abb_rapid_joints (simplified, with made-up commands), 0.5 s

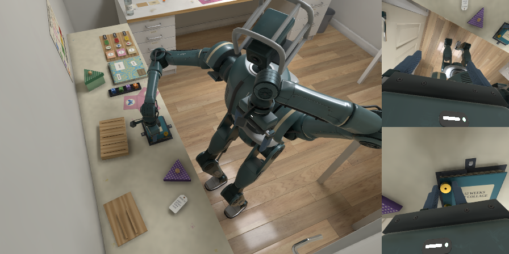R joints 70 53 -91 104 -106 77 57, 431 -240 40, 0 0 -100, -7 -100 0, 33. L joints -6 135 50 111 -32 101 -129, 279 215 481, 0 0 -100, 0 -100 0, 110. Torso joints 413. Base. Camera 698 500 1114, -35 -51 -79, -84 54 2
T_ROB_R: MoveAbsJ [70.4,52.7,-90.8,104.3,-105.8,77.0,57.5], v10, fine, tool0;
T_ROB_R: g_MoveTo 33.2;
T_ROB_L: MoveAbsJ [-6.0,135.5,50.3,111.0,-32.3,100.6,-129.0], v10, fine, tool0;
T_ROB_L: g_MoveTo 110.0;
Set_torso [413.0];
Set_base [0.0,0.0,0.0];

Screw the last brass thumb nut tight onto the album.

T_ROB_R: MoveAbsJ [73.7,52.8,-95.1,104.4,-104.2,74.7,-10.5], v40, fine, tool0;
T_ROB_L: MoveAbsJ [-6.0,135.4,50.3,111.1,-32.3,100.6,-129.0], v10, fine, tool0;
Set_base [0.0,0.1,0.0];
